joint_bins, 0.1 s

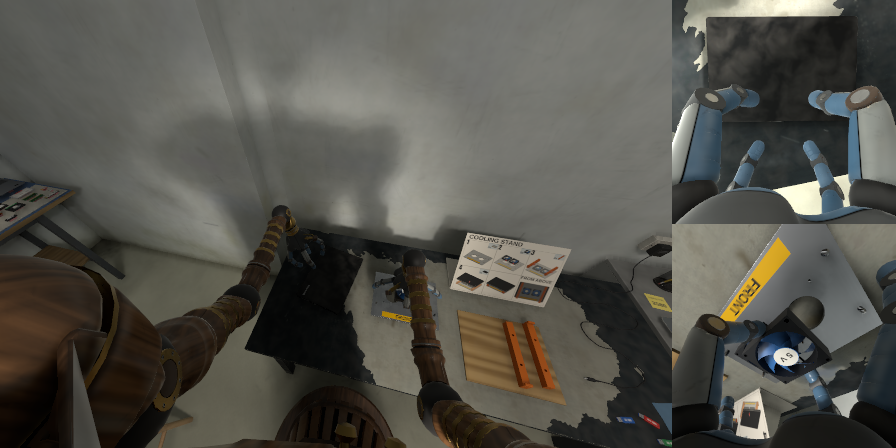R joints -11 11 2 87 -8 -95 8, 640 -182 86, 7 -12 -99, 100 1 7, 87, tips 0 -48 178, 140 0 161, 0 58 181, -140 0 161. L joints 29 30 -26 62 37 -97 29, 703 286 112, -9 -41 -91, -82 -48 30, 100, tips 0 60 179, 59 0 179, 0 -59 179, -59 0 179. Torso joints 506. Base. Camera 115 20 1050, 66 15 -74, 23 -97 0

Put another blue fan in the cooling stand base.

122 132 131 118 128 131 132 94 128 128 128 128 128 128 128 128 128 128 128 128 128 128 128 128 128 128 128 130 128 128 128 128 128 128 128 128 128 128 128 128 129 128 128 128
